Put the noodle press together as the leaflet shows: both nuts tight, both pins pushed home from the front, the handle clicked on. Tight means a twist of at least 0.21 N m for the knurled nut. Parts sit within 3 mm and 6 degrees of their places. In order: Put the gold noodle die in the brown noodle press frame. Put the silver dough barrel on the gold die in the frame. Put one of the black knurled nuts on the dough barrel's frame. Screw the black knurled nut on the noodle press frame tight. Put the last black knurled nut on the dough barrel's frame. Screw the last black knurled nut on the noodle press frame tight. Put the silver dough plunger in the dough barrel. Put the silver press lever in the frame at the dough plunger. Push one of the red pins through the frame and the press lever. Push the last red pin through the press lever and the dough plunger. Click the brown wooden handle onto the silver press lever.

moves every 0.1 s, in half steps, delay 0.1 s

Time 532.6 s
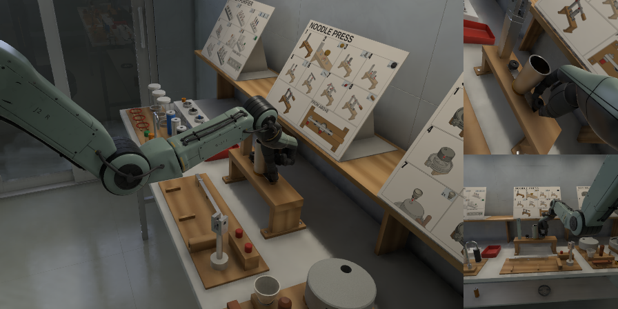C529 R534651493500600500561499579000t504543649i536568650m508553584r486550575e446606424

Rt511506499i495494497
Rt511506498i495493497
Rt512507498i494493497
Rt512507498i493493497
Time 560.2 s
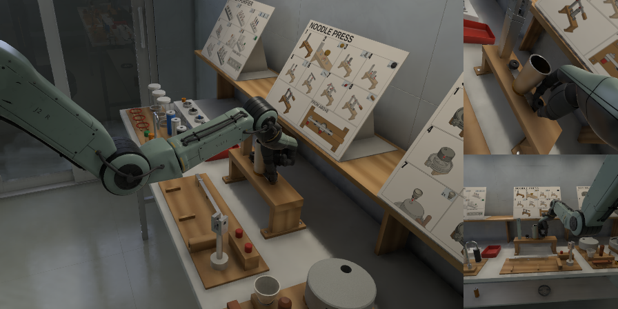C529 R534651494500600500561499579004t507539649i532572650m508553584r486550575e446606424

Rt514509497i493491496
Rt513511497i494490497
Rt510512497
Rt503499500i498501500
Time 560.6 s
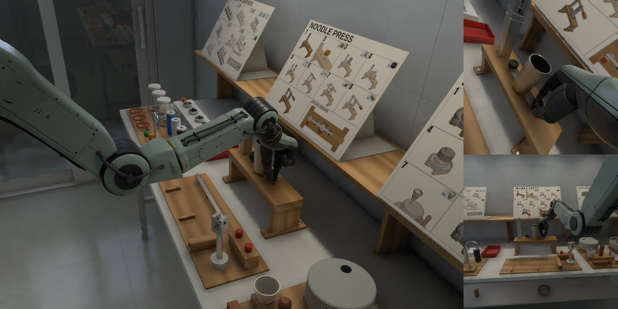C529 R535652493500600500561499579010t518535649i522576650m508553584r486550575e446606423

Rt500496499i499504499
Rt499495499i500504499
Rt495498500i505502500
Rt488502500i511498500
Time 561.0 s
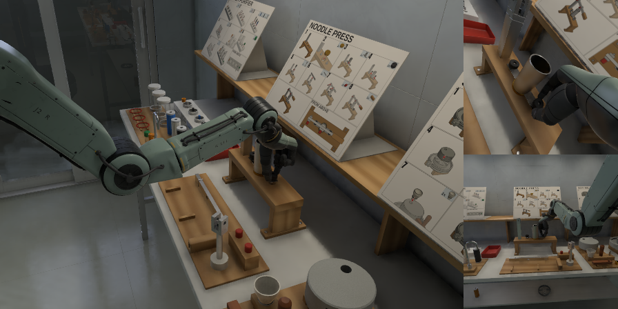C529 R534651493500600500561499579016t519532648i521580650m508553584r486550575e446606423

Rt484507500i516494500
Rt485509500i513492500
Rt494509500i506492500
Rt503511500i498490499
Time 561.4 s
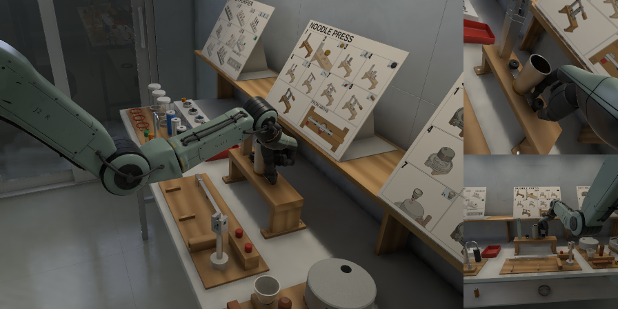C529 R534651493500600500561500579007t502538649i538574650m508553584r486550575e446606424

Rt510512499i494488497
Rt511507500i494491498
Ri495493498
Rt510505499i495493497
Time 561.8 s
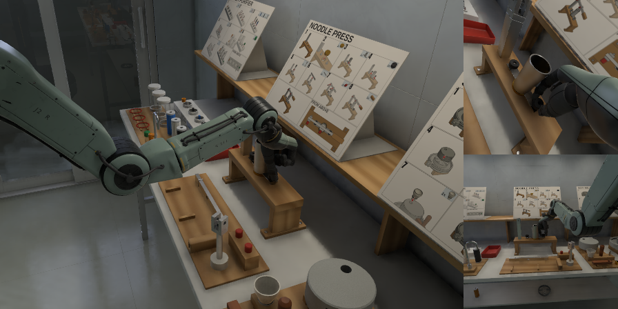C529 R534651493500600500561499579000t505543649i535569650m508553584r486550575e446606424

Rt510506498i494493496
Rt512507498i494494497
Rt512507498i493493497
Rt512508497i493492497
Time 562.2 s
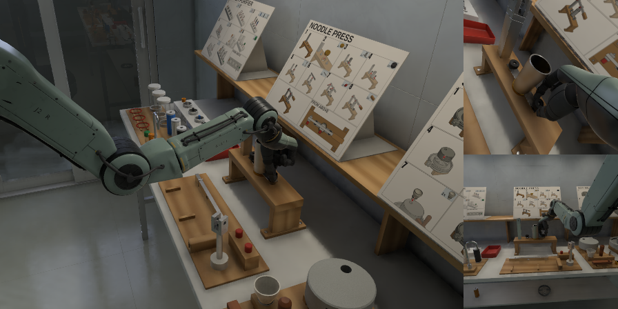C529 R534652494500600500561499579005t509539649i530572650m508553584r486550575e446606424

Rt512510497i494491497
Rt511511497i496490497
Rt505500500i496501500
Rt503497500i498503500
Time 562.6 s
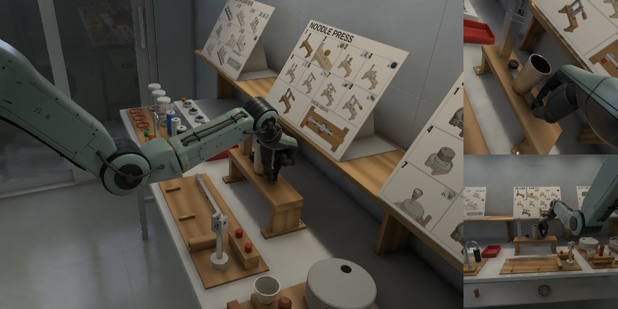C529 R534652494500600500561499579010t517535649i522575651m508553584r486550575e446606424

Rt501496499i499505499
Rt498497499i503503499
Rt491499500i509500500
Rt485504500i514496500
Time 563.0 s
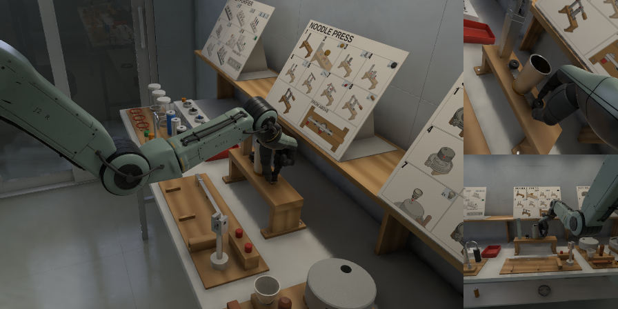C529 R534651493500600500561499579016t518532648i522580650m508553584r486550575e446606424

Rt484508500i515492500
R500500500t490510500i509492500
Rt500510500i501491499
Rt508512499i495489497
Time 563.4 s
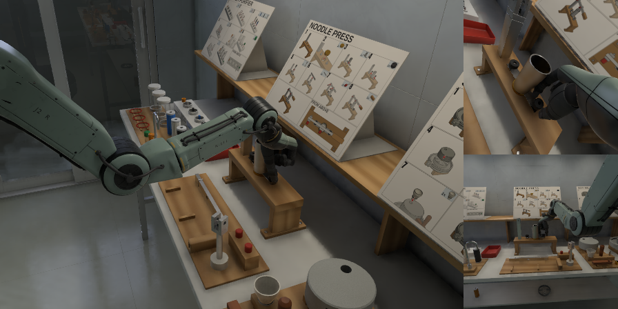C529 R534651493500600500561500579004t501539649i538572650m508553584r486550575e446606424

Rt510511499i493488497
Rt510506500i495492498
Ri495493498
Rt511506499i495494497
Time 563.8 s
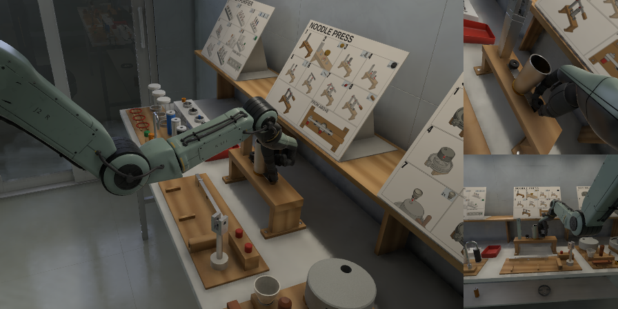C529 R534651493500600500561499579000t505543649i535569650m508553584r486550575e446606424

Rt512506498i494494497
Rt513506497i493493496
Rt514508497i493493496
Rt513509497i493491496
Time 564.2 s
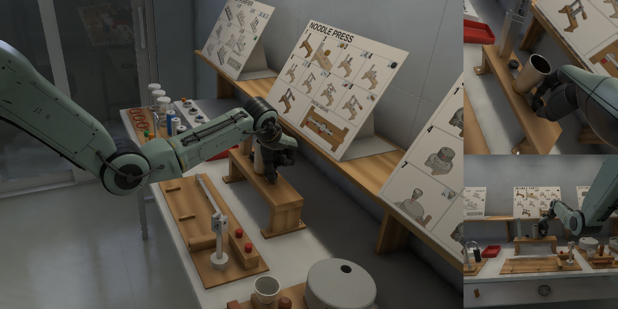C529 R534652494500600500561499579006t509538649i529573650m508553584r486550575e446606424

Rt512511497i495490497
Rt510512497i497489497
Rt504499500i497501500
Rt502496500i499504500
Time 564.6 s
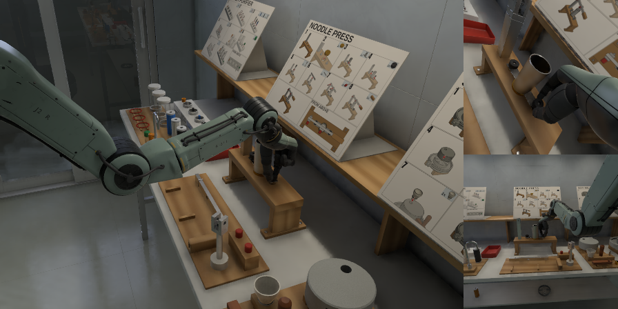C529 R534652493500600500561499579011t518535649i521577650m508553584r486550575e446606423

Rt500496500i501504500
Rt494499500i506501500
Rt487503500i512497500
Rt483508500i515493500
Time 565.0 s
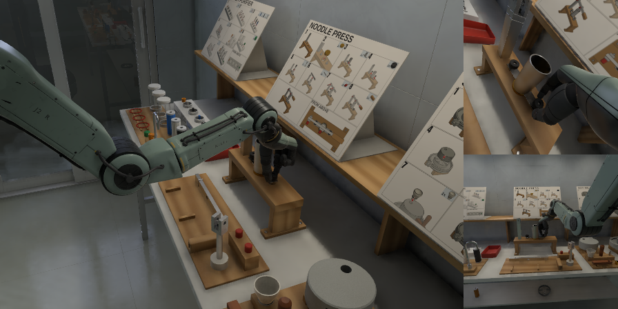C529 R534651493500600500561499579016t516531649i524580650m508553584r486550575e446606424

Rt487509499i512491499
Rt496510499i505491499
Rt505511499i497490498
Rt510511499i494489497
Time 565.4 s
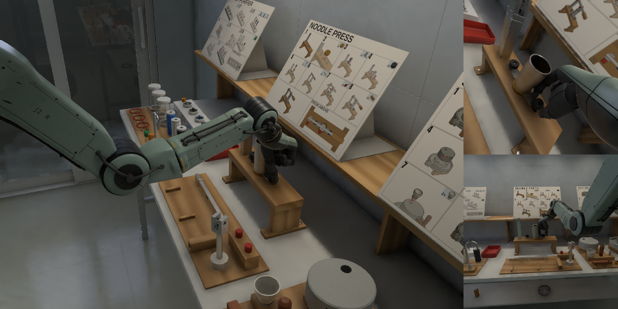C529 R534652493500600500561500579001t502541649i538570650m508553584r486550575e446606424

Rt511507500i494492498
Ri495493498
Rt511506499i495493497
Rt511507499i494493497
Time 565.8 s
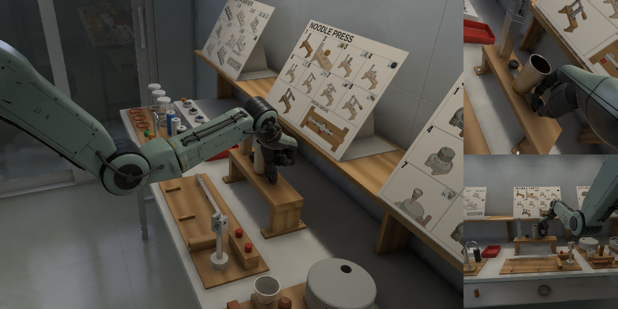C529 R534651493500600500561499579001t505541649i534570650m508553584r486550575e446606424

Rt512507498i493493497
Rt513508498i493493497
Rt513509497i493492497
Rt513510497i494491497
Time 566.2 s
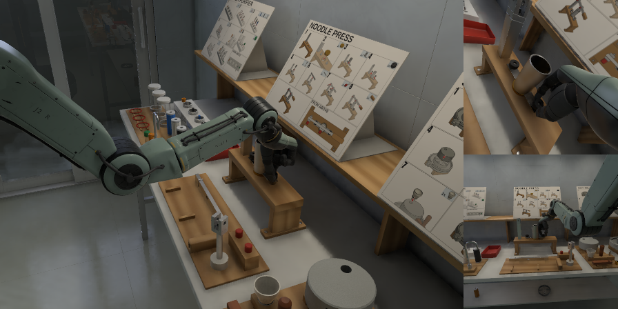C529 R534651494500600500561499579007t510538649i528574651m508553584r486550575e446606424

Rt512511497
Rt507499500i496501500
Rt506496500i498504500
Rt505495500i499505500
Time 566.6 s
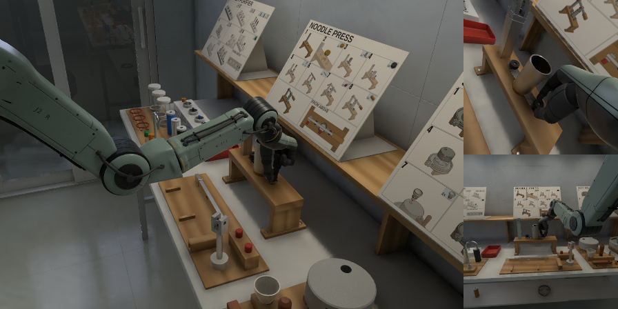C529 R534652494500600501560499580011t515535649i521576651m508553584r486550575e446606424

Rt499497499i504503499
Rt490501500i510499500
Rt485506500i515495500
Rt485509500i514492500
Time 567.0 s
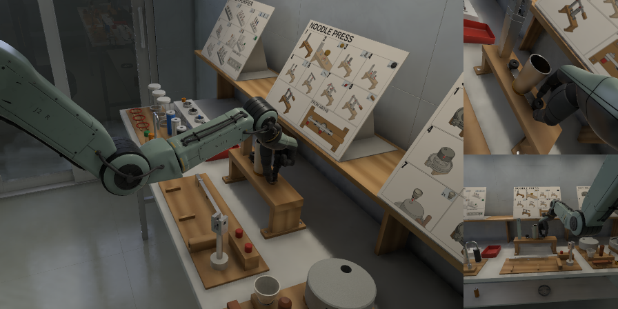C529 R534652493500600500561499579015t513532649i528579650m508553584r486550575e446606423

R500500500t492510500i507491499
Rt501510499i499490498
Rt508512499i494489497
R500500500t510511499i494489497
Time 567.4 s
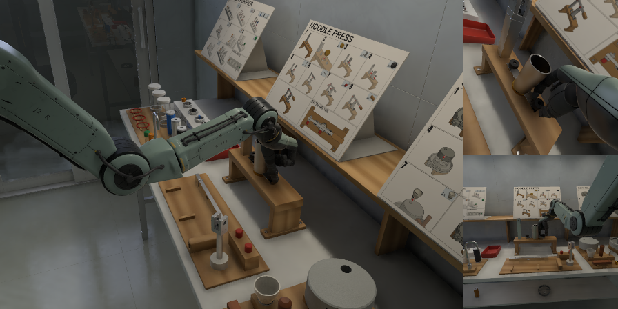C529 R534652493500600500561500579000t503542649i537569650m508553584r486550575e446606423

Rt510506500i495493498
Rt511506500i495493498
Rt512506499i494494497
Rt513506499i493494497
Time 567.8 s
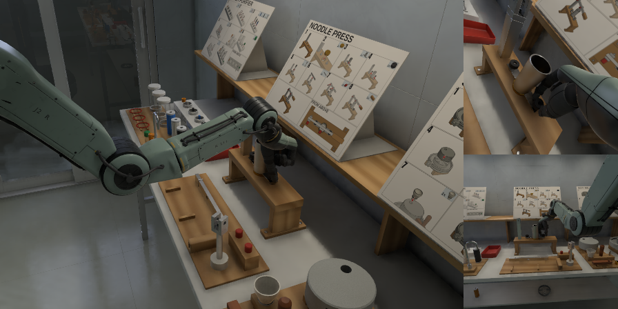C529 R534652494500600500561499579000t504542649i534569650m508553584r486550575e446606424

Rt515506498i492494497
Rt517507498i493493497
Rt518508498i494492497
Rt517509498i495491497
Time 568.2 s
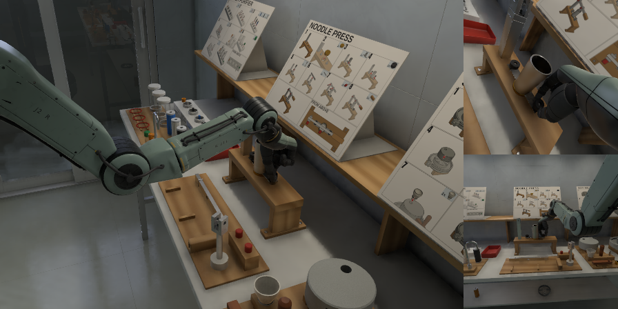C529 R534652494501600500560499580006t507539648i526574650m508553584r486550575e446606424

hold
Rt510505499i498494498
Rt509498500i499501499
Rt506494501i499505500
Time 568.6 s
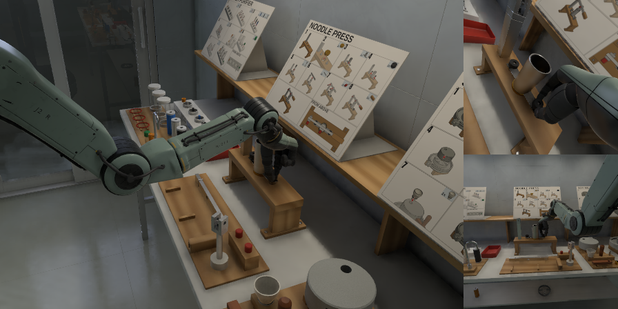C529 R534652493500600500561499580009t514536648i521576650m508553584r486550575e446606423

hold
hold
hold
hold
hold
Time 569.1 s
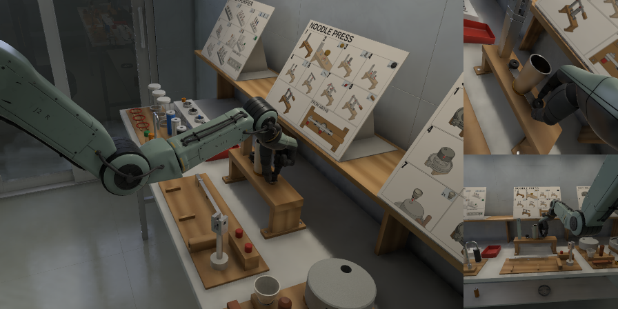C529 R534652493500600500561499579017t519531649i521580650m508553584r486550575e446606424

Rm500500503r500499502
Rt500500499i499501500m499500503r501499505
hold
Rt500503500i500498500m499500503
R500502500498500501500t500503500m500500502
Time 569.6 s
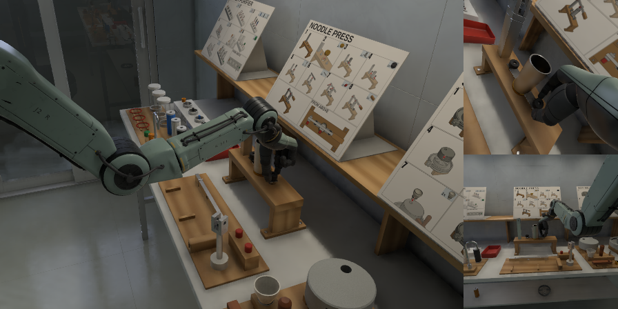C529 R534652493500600500561499579017t519531648i520581650m508553586r487549579e446606424

Ri500495500m500499503
Rt500505500i500494500
Ri500493500
Rt500500499i500497499
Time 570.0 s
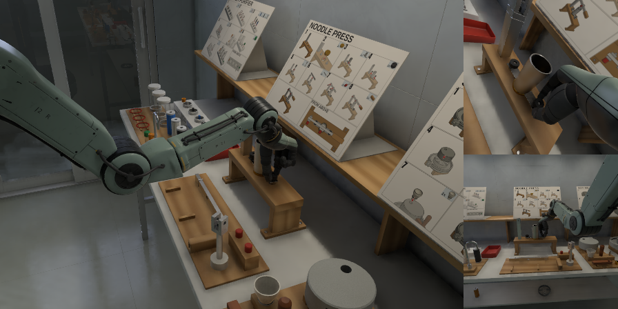C529 R534652494500600500561500579011t519534649i520577651m508552589r487549579e446606424

Rt501509497i502488496m500500498r500500499
Rt502519494i504479492m500500496r500500496
Rt503527491i505472489
Rm500500496r500500496
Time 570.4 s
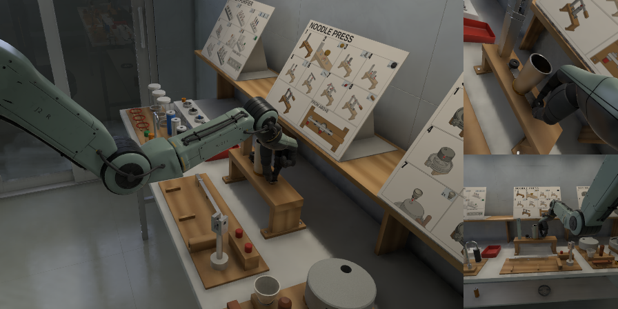C529 R534652494500600500561500579009t519535648i521575650m508552587r487549577e446606424

R499498498500508500500i504474490m500500496r500500497
R499498498500522500500t503525492m500500496r500500497
R499498498500532500500m500500496r500500497
R499498498500536500500t505525492m500500496r500501497
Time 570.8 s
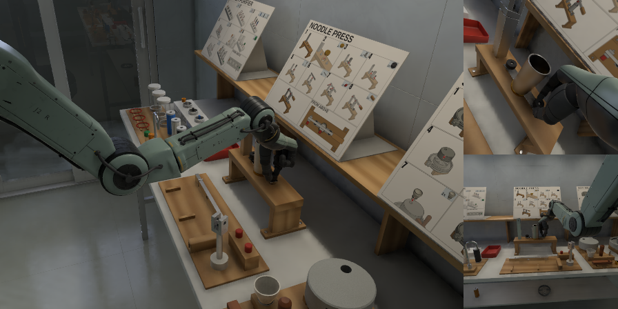C529 R534652494500600500569500572009t517536648i521575650m508553582r487549573e445607424

R501498497500536500500
R501498497499536498500t509525492m500500497r500501497
R501498497499536498500m500501497r500501497
R502498495500536500500t512526492
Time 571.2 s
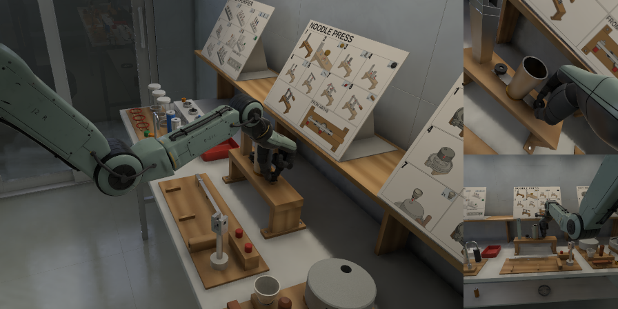C529 R534652494500600500585500552009t513536648i522575650m508553578r487550570e441608426

R502498495500536500500
R502498495497538499500t513526492m500501499r499501499
R500498496497538499500
R498498501500536500500
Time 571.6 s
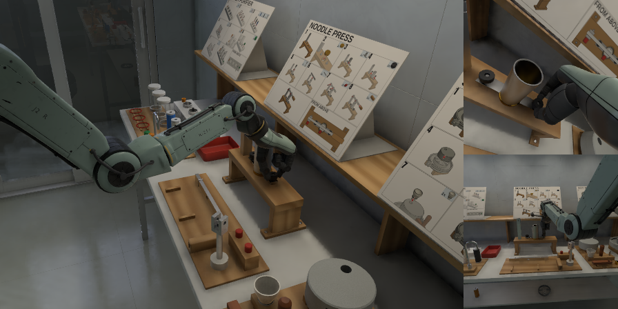C529 R535652493500600500596500527009t515536648i521574650m508554576r486551568e439608428

R496498502500536500500
R496498502497536499500t513526491i504476491
R497498499498536501500
R497498499498536501500
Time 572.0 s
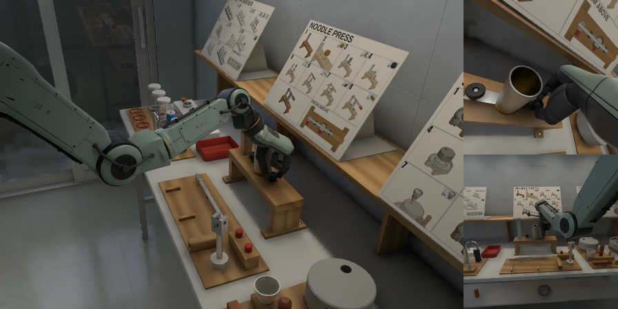C529 R535652493500600500600500500008t513537648i523574650m508554576r486552567e439606432

R498498501498536501500t516525492
R496498502500536500500
R496498502500528500500t518525492
R498498501498514501500
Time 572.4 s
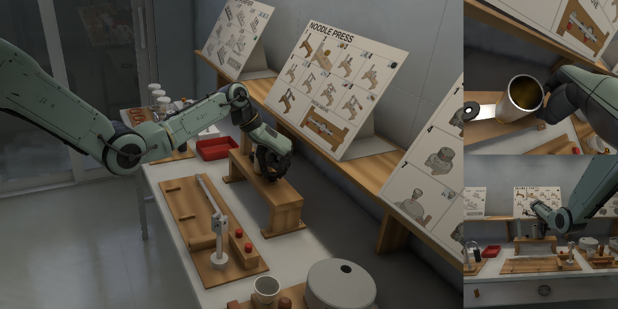C529 R535652493500600500597500475008t513537648i524574650m508554576r486552567e441603437

Rt519526491
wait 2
Rt510513497i500487496
Rt499500500i500499500
Rt500499500i500501500
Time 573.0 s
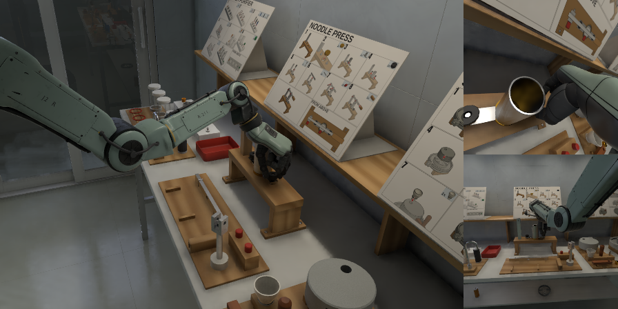C529 R535652493500600500596500473009t513536648i524574650m508554576r486552567e441602439

R497500499
Rt502499500i500500499
Rt501499500i500500499
Rt501495500i499504500m500500501r500500501
Rt503495500i498506500m500499506r500498505
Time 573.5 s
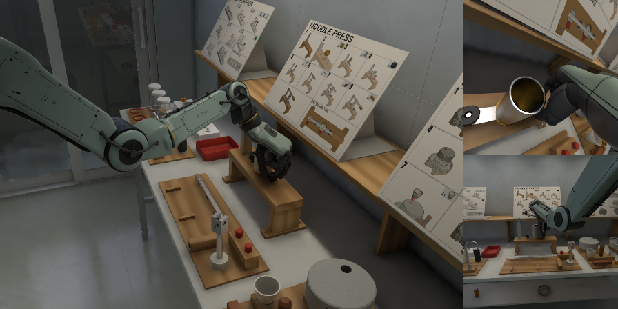C529 R534652493500600500596500472012t513534648i525577650m508554576r486552567e441602439

Rt505496501i497507500m500500507r501497508
Ri497503500m500500507r501497508
Rt503499501i497501500m500500507r500499507
Rt502500500i498499500m500499506
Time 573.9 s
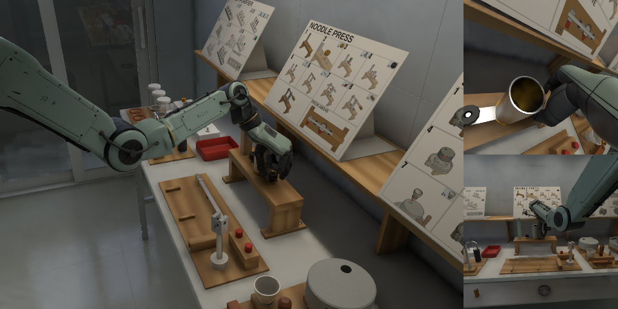C529 R534652493500600500596500472020t518530649i521584650m508554583r487548576e441602439

Rm500500503r500500503
Rm500500502
Rm500499502
R500488500m500499502
R500468500
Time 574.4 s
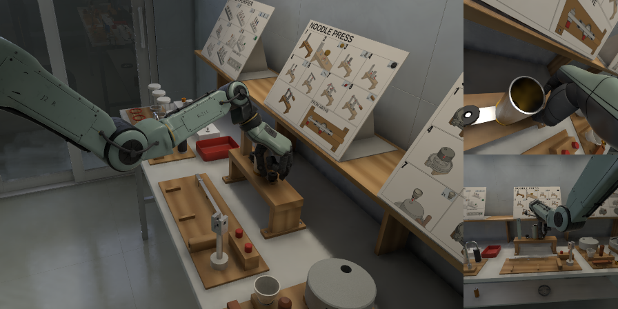C529 R534652493500600500596500472019t519530648i520583650m508553589r487548579e441602439

R496458495502502499500
R489462485504504498500
R489476483504504498500
hold
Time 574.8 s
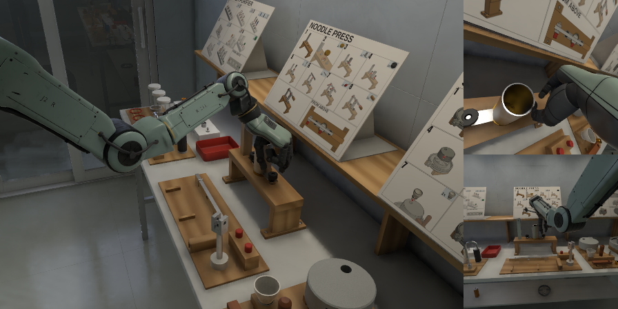C529 R533644492501600501595500470019t519530648i520583650m508552589r487548579e441603438

R499500498
hold
hold
Rt500499501i500502501m500500501
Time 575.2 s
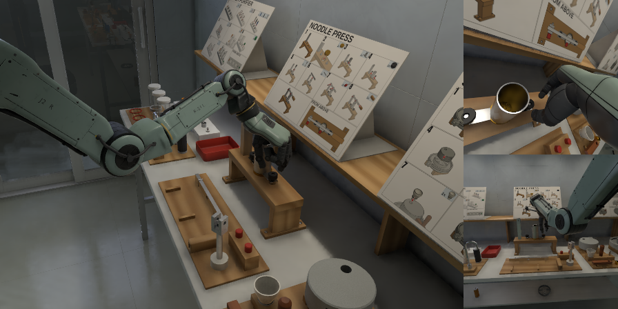C529 R532643491501600502595500469019t519530648i520583650m508552589r487548579e440603437

Rt500490502i500512502m499501511
Rt500475502i505527502m498517540
Rt500464499i509535499m497543555
Rt501467497i507527498m500566547
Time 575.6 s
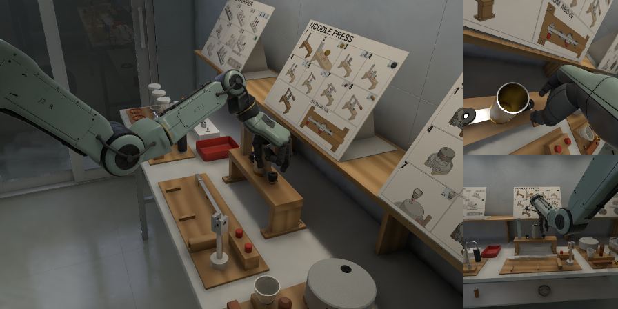C529 R532643491501600502595500469035t519520650i521596652m507553604r487548579e440603437

Ri507517497m502557522
Rm503534504
Rm502514499
hold
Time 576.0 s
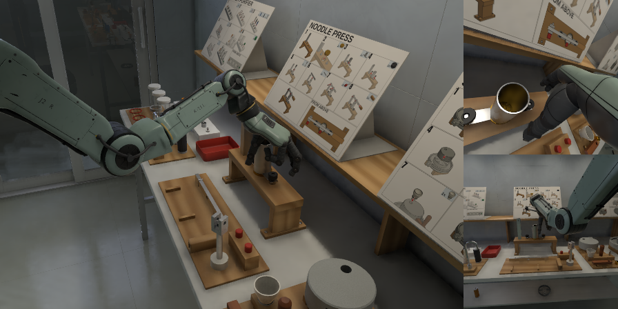C529 R532643491501600502595500470115t520488648i530624649m508621651r487548579e440603437

R498498496t500506501i500496501m500498500
R487492479504504498500t500509501i500492501m500493500
R475486461509506496500t499512501i500489501m500490500
R468486449510508494500t499511500i500489500m500489500
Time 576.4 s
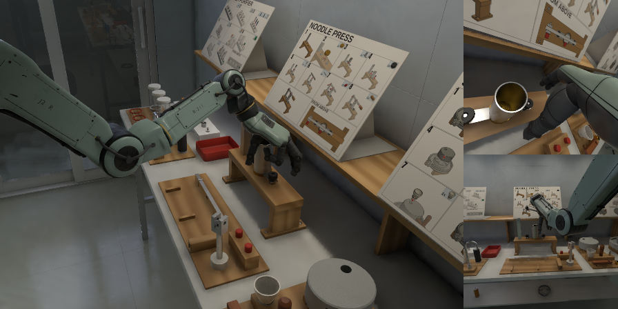C529 R531642489502600503595499468110t520493649i531621650m508622650r487548579e439605436

R463488444510510494500t499511500i500490500m500489500
R464492446511510495500t500511500i500490500m500489500
R464496446509510496500t500511500i500490500m500489500
R463498444509510496500t500512500i500489500m500489500
